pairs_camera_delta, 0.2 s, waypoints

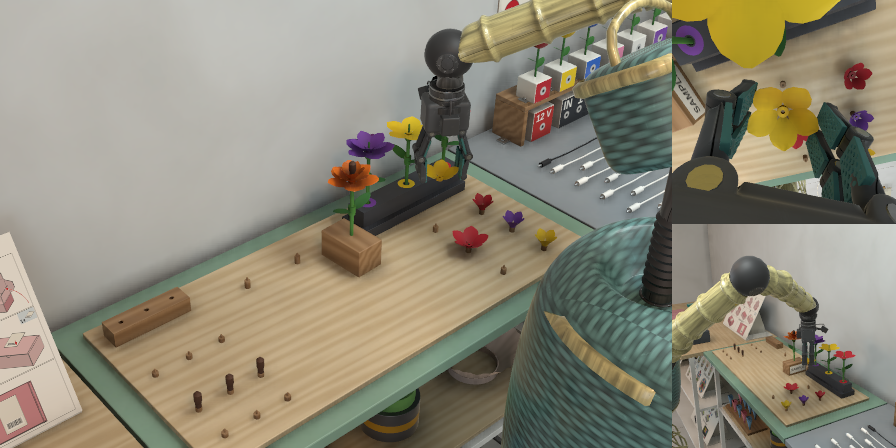R 197 -106 1859, 0 82 57, 99 -7 10, 62. Base. Camera 1126, 0 -82 -57

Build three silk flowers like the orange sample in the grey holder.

position x=-2 y=-34 z=-19 rotation rx=+0.0 ry=-5.9 rz=-4.3 grip=-6 | base forward=+0 left=+0 turn_left=+0.0
